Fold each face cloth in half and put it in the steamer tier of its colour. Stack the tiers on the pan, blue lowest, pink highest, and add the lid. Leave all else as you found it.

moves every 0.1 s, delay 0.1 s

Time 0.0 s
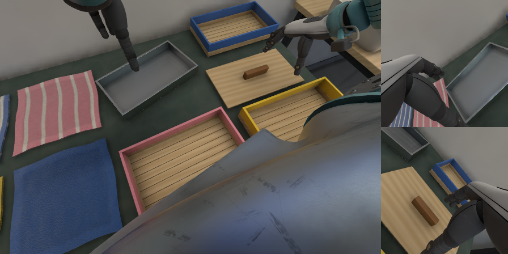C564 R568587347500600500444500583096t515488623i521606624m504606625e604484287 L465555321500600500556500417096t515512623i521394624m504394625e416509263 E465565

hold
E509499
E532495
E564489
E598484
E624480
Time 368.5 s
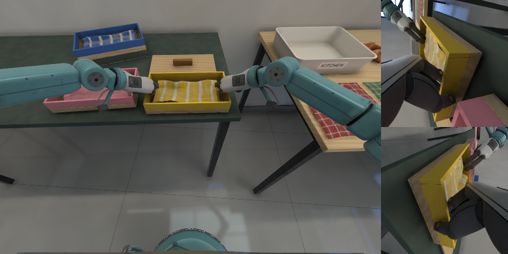C554 R534607370499577564400500499002t515538624i520554626m504555625e600566285 L460606370499576564400500498001t517463624i528448625m504447625e391545290 E500555

R501500501t502523490i499481491m501491496
Ri503481492 Li492517492m500508496
R501500501500500500500
hold
hold
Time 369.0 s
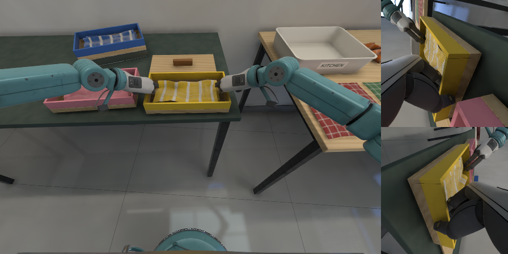C554 R534606371499577564400500498001t516538624i523554626m505554625e600566285 L460607370499577564400500498001t515463624i518447625m503446625e391545290 E500555

hold
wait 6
R501493500 L499492500
R501486500 L499485500
R501480500 L499480501
R501480500 L499480500
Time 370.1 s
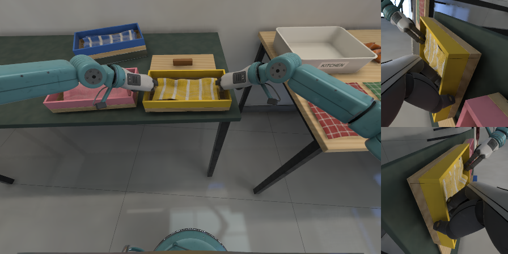C554 R534602371499577564400500498001t516538624i523554626m505554625e601564286 L460602369499577564400500499001t515463624i518447625m503446625e390543290 E500555

R501481500 L499480500
R501481500e503488503 L499481500
R501480500 L499481501
R501480500 L500480501
R502481500 L500481500e499489499
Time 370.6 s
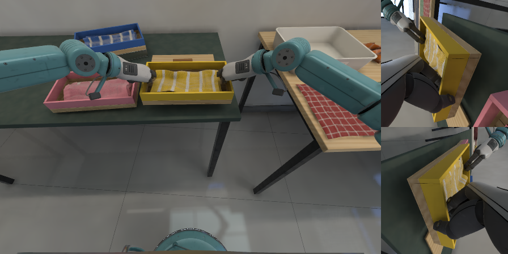C554 R534593371499577564400500499001t517538624i523554626m505554625e602560287 L460593370499577564400500499001t515463624i518447625m503446625e389539289 E500555

R502481499 L500482499e499489499
R503481498 L501481499e499490499
R504482497500501500500 L502482500500501500500
R505482496 L504482500
R506481496500502500500 L505482499501501500500
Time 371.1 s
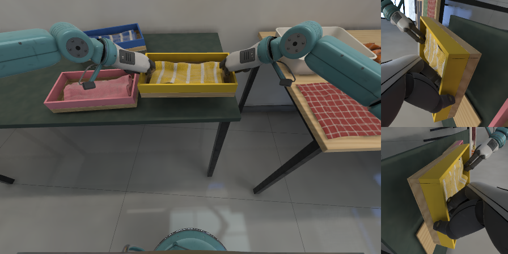C554 R535584370500577564400500499001t517538624i523554626m505554625e604556287 L461584369500577564400500500001t515463624i518447625m503446625e389535289 E500555

R507481495 L505481499501501500500
R506483495500501499500 L505483499500501500500
R504489497 L503489499t502476490
hold
hold
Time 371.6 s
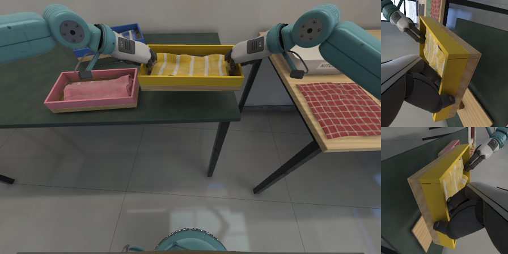C554 R538577368501577564400501501001t517538624i523554626m505554625e606553286 L464577369501577564400500501001t515463624i518447625m503446625e390532289 E500555

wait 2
L499499500 B501500501
hold
B501500500
hold
B501501501
hold
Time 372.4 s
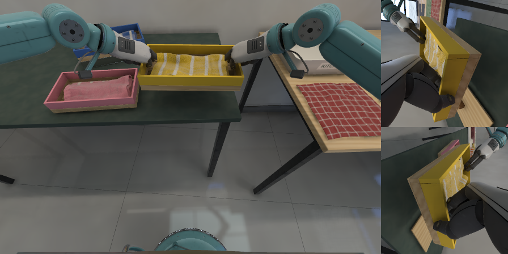C554 R538577368501577564400501501001t517538624i523554626m505554625e605553286 L463577369501577564400500501001t514463624i518447625m503446625e390532289 E500555

B502500501
B502500501
B502501501
B503501501
B503501502
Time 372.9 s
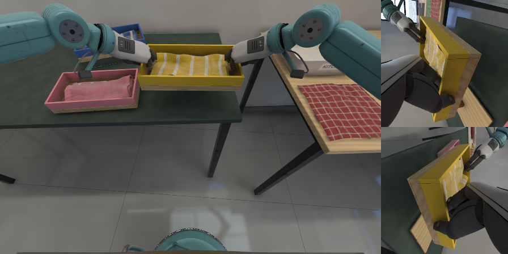C554 R538577368501577564400501501001t517538624i523554626m505554625e606553286 L463577369501577564400500501001t514463624i518447625m503446625e390532290 E500555

B503500502
B503500502
Lt501476490 B504501502
B504501502
B504501502
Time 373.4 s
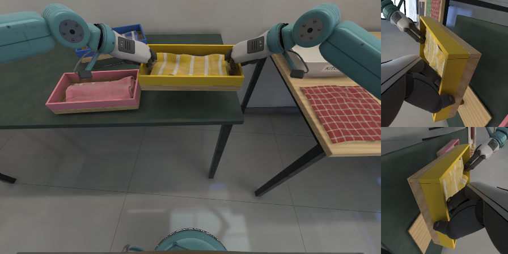C554 R538577368501577564400501501001t517538624i523554626m505554625e606553286 L463577369501577564400500501001t514463624i518447625m503446625e390532290 E500555

Rt500523490i496480491 B504501502
B505501502
B505501503
R501500500 B505502503
B505502503
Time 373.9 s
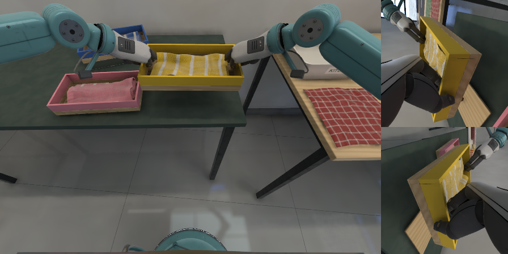C554 R538577368501577564400501501001t516538624i521554626m504554625e606553286 L463577369501577564400500501001t514463624i518447625m503446625e390532289 E500555

B505501503
B505501503
B505501503
B505501503
B505501503
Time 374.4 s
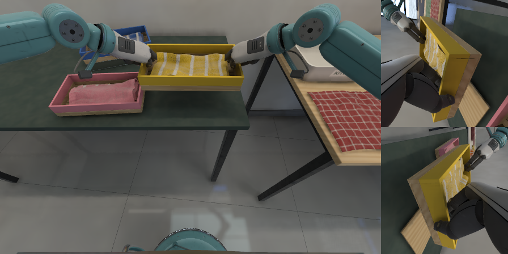C554 R538577368501577564400501501001t515538624i521554626m504554625e606553286 L464577369501577564400500501001t514463624i518447625m503446625e390532290 E500555

B505502503
B506502503
B506501502
B505501502
B504501503
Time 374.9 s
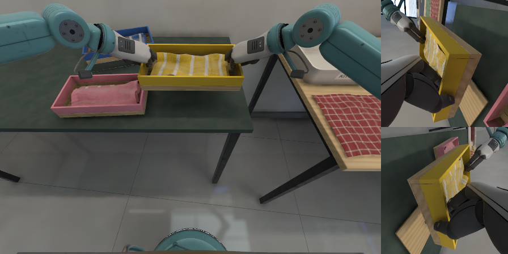C554 R538578368501577564400501501001t515538624i521554626m504554625e606553286 L464577369501577564400500501001t514463624i518447625m503446625e390532289 E500555

B504501503
B505501503
Lm501508497 B505501502
B504501502
Rt500523490m500493497 B504501502
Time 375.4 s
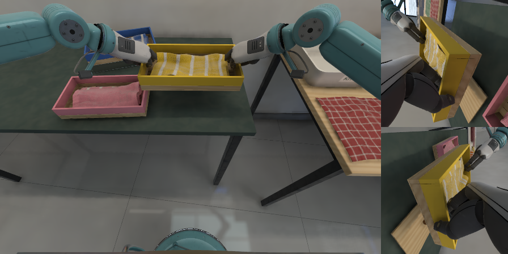C554 R538578368501577564400501501001t515538624i521554626m504554625e606553286 L464577369501577564400500501001t514463624i518447625m503446626e390532289 E500555

B504501502
B504501502
B503501502
B503501502
hold
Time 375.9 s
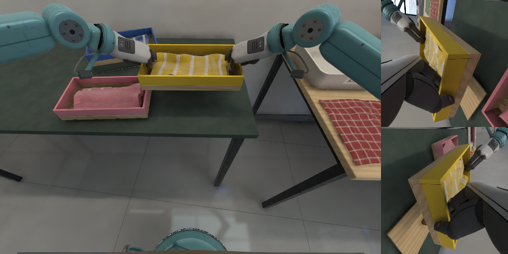C554 R538578368501577564400501501001t515538624i520554626m504554625e606553286 L464577369501577564400500501001t514463624i518447625m503446626e390532289 E500555

B502500501
B502500501
B502501501
hold
B501500501
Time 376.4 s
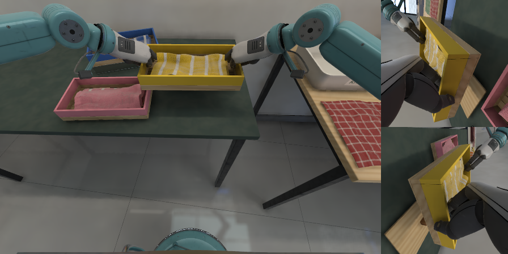C554 R538578368501577564400501501001t515538624i520554626m504554625e606553286 L463577369501577564400500501001t514463624i518447625m503446626e390532289 E500555

hold
hold
B501501500
B502501501
hold
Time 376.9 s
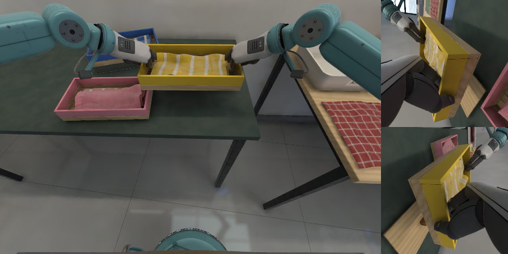C554 R538577368501577564400501501001t515538624i520554626m504554625e606553286 L463577369501577564400500501001t514463624i518447625m503446626e390532290 E500555

hold
B501500500
hold
Lt500477490m501508496 B501500501
B502500501
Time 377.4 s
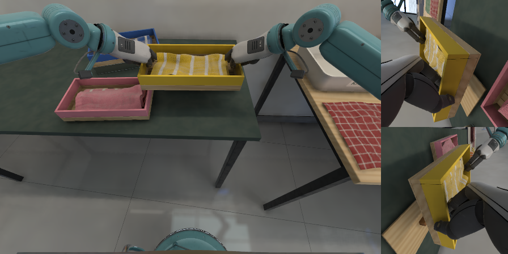C554 R538578368501577564400501501001t515538624i520554626m504554625e606553286 L464577369501577564400500501001t514463624i518447625m504446626e390532289 E500555

B502501501
B502501501
B503501502
B503501502
B503501502
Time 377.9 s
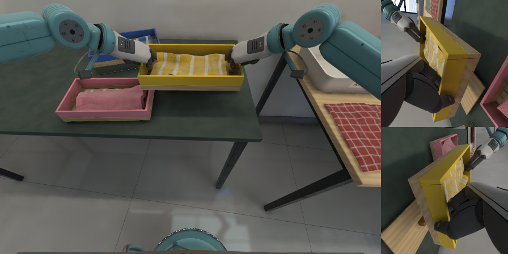C554 R538577368501577564400501501001t515538624i520554626m504554625e606553286 L463577369501577564400500501001t513463624i518447625m504446626e390532290 E500555

B503500502
B504500502
B504501502
B504502502
B505501502
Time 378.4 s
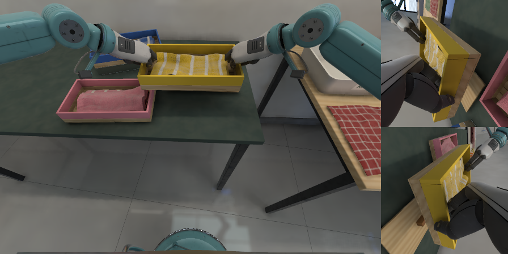C554 R538578368501577564400501501001t515538624i520554626m504554625e605553286 L463577369501577564400500501001t513463624i518447625m504446626e390532289 E500555

B505501503
B505501503
Rt499522490 B505501503
B505501503
B505502503
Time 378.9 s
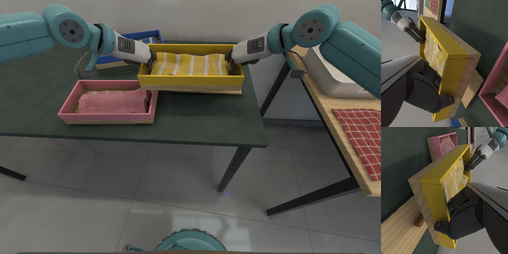C554 R538577368501577564400501501001t515538624i520554626m504554625e606553286 L464577369501577564400500501001t513463624i518447625m504446626e390532290 E500555

B505502502
B505501503
B505501503
B505501503
B505501503
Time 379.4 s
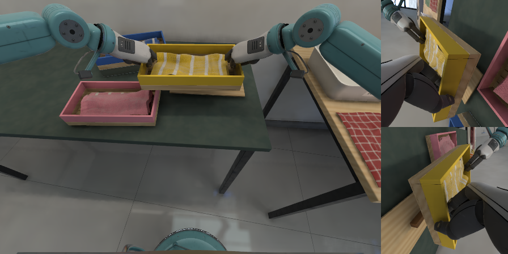C554 R538578368501577564400501501001t515538624i520554626m504554625e606553286 L463577369501577564400500501001t513463624i518447625m504446626e390532290 E500555

B505501503
B505501503
B505502502
Lt502477490m501509495 B505502502
B505501503
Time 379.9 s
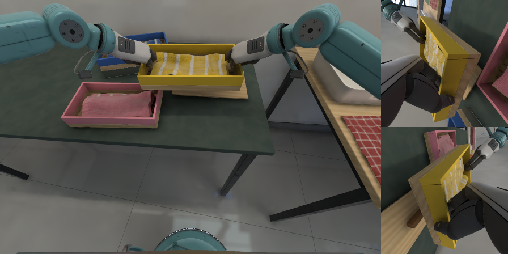C554 R538578368501577564400501501001t515538624i520554626m504554625e606553286 L463577369501577564400500501001t513463624i518447625m504446626e390532290 E500555

B505501503
B505501502
B504501502
B504501502
B503501502
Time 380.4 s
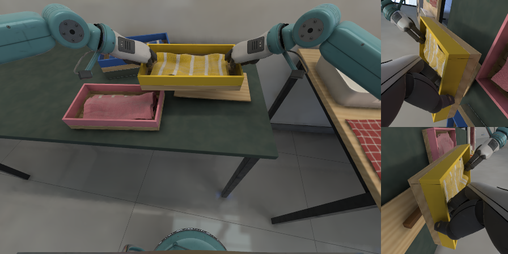C554 R538578368501577564400501501001t515538624i520554626m504554625e606553286 L464577369501577564400500501001t514463624i518447625m505446626e390532290 E500555

B503501502
B503501502
B503500502
B503500501
B502501501
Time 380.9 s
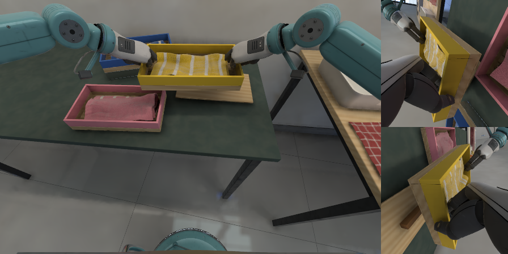C554 R538578368501577564400501501001t515538624i520554626m504554625e606553286 L464577369501577564400500501001t514463624i518447625m505446626e390532290 E500555

B502501501
hold
hold
B501500501
hold
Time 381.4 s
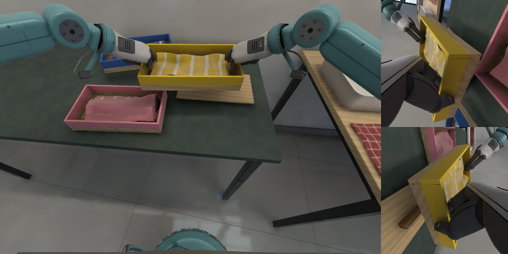C554 R538578368501577564400501501001t515538624i520554626m504554625e606553286 L463577369501577564400500501001t514463624i518447625m505446626e390532289 E500555

hold
hold
hold
B501500500
B502501501
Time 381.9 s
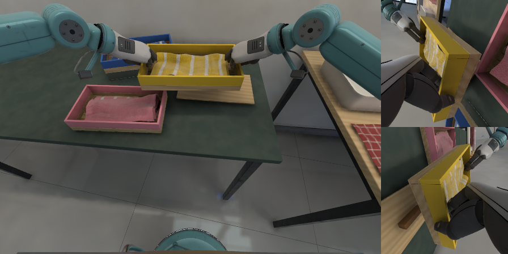C554 R538577368501577564400501501001t515538624i520554626m504554625e606553286 L464577369501577564400500501001t514463624i518447625m505446626e390532290 E500555

B502501501
B502500501
B502500501
B503501502
B503501502
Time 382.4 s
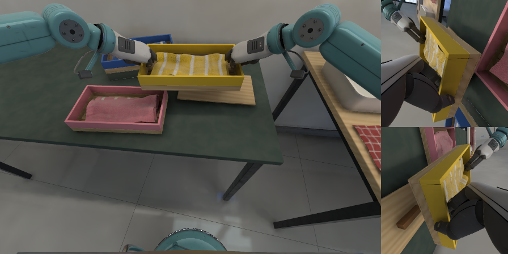C554 R538578368501577564400501501001t515538624i520554626m504554625e605553286 L463577369501577564400500501001t514463624i518447625m505446626e389532290 E500555

B504501502
B504501502
B504501502
B504501502
B504501502
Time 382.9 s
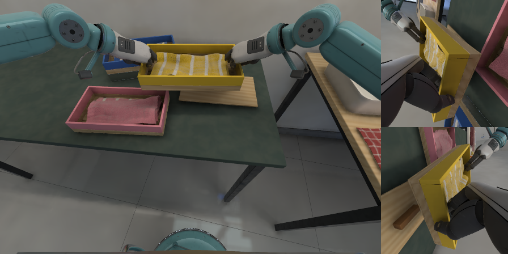C554 R538577368501577564400501501001t515538624i520554626m504554625e606553286 L464577369501577564400500501001t514463624i518447625m505446626e390532290 E500555

B504501503
B505501503
B505501503
B505501503
B505501503
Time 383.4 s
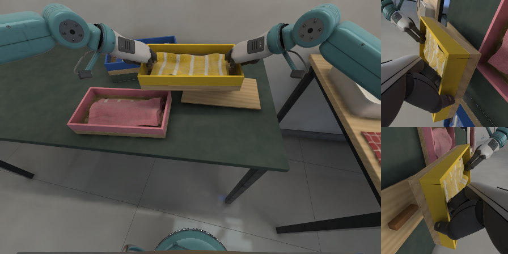C554 R538577368501577564400501501001t515538624i520554626m504554625e606553286 L464577369501577564400500501001t514463624i518447625m505446626e390532289 E500555

B505501503
B505502503
B506502502
B506501502
B505501503
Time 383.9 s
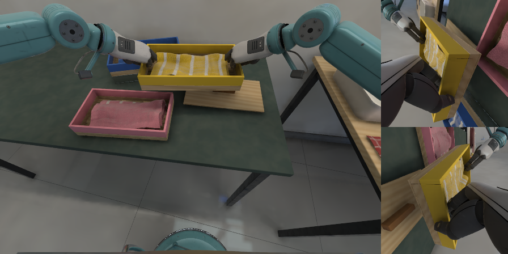C554 R538577368501577564400501501001t515538624i520554626m504554625e606553286 L464577369501577564400500501001t514463624i518447625m505446626e390532290 E500555

B505501503
B505501503
B505501503
B505501503
B504502502
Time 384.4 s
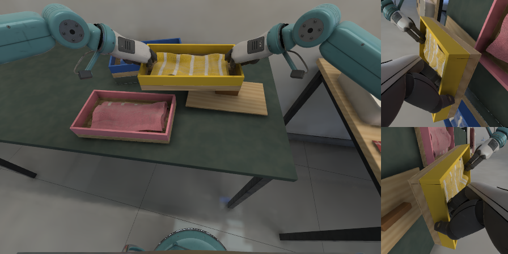C554 R538578368501577564400501501001t515538624i520554626m504554625e606553286 L463577369501577564400500501001t514463624i518447625m505446626e390532290 E500555

B504502502
B504501502
B504500503
Lt503477490i501519491m500510495 B504501502
B504501502
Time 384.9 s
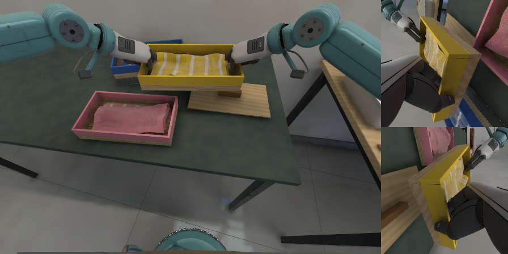C554 R538578368501577564400501501001t515538624i520554626m504554625e606553286 L463577369501577564400500501001t514463624i518447625m505446626e390532290 E500555

Li500518492m500509495 B503501502
Li498514494 B503501502
Li497512495m501508496
B502500501
Li497514494
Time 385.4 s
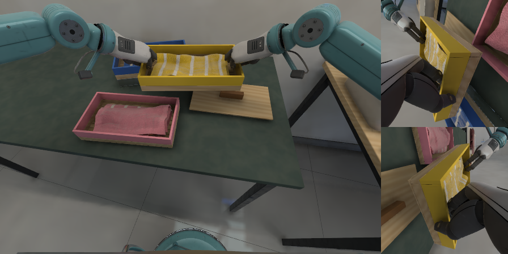C554 R538578368501577564400501501001t514538624i520554626m504554625e606553286 L464577369501577564400500501001t516463624i523447626m504446626e390532289 E500555

B502500501
hold
hold
hold
hold
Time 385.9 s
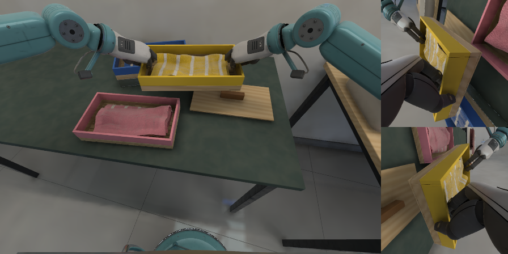C554 R538578368501577564400501501001t514538624i520554626m504554625e606553286 L463577369501577564400500501001t516463624i523446626m504446626e390532289 E500555

B501501501
hold
B501500501
B502500500
Li497515493m500510495 B502500501
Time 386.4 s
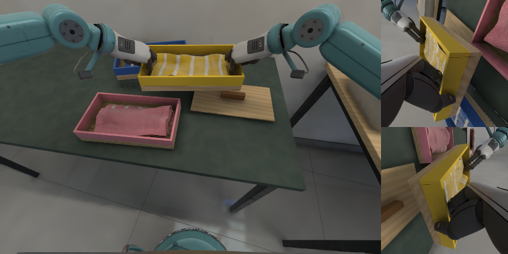C554 R538577368501577564400501501001t514538624i520554626m504554625e606553286 L464577369501577564400500501001t516463624i523446626m504446626e390532290 E500555

B502501501
B502501501
Lm501508496 B503501501
B503501502
B504501502
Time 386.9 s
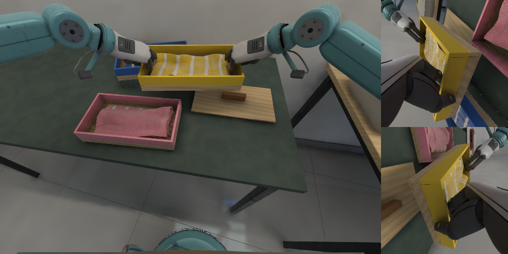C554 R538577368501577564400501501001t514538624i520554626m504554625e606553286 L463577369501577564400500501001t516463624i523447626m503446626e390532290 E500555

B504501502
B504501502
B504501503
B504501503
B505501503
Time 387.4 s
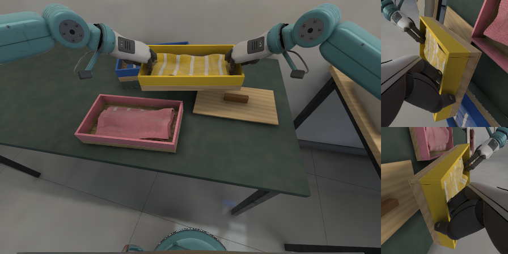C554 R538577368501577564400501501001t514538624i520554626m504554625e606553286 L463577369501577564400500501001t516463624i523447626m503446626e390532290 E500555

B505501502
B505501502
B505501503
B505501503
B505501503
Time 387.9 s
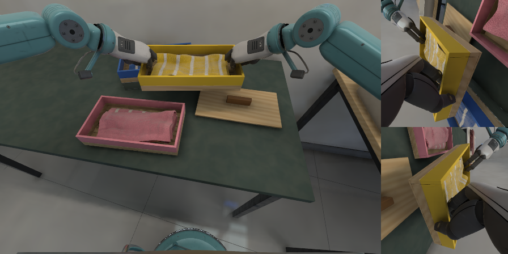C554 R538577368501577564400501501001t514538624i520554626m504554625e606553286 L463577369501577564400500501001t516463624i523447626m503446626e390532290 E500555

B505501503
Li496516493m501509496 B505502503
B505502503
B506501503
Li500518492m501510495 B506501503
